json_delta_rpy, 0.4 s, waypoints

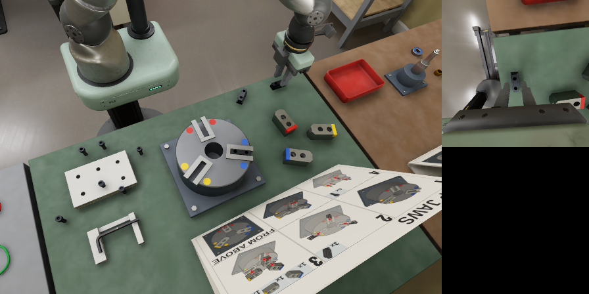R 335 437 39, 0 0 -100, 100 -2 0, 24. Base. Camera 692 3 618, -36 27 -89, 45 89 9

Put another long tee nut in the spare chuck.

{"arm": {"position": {"x": -0.2, "y": 0.2, "z": -9.9}}}
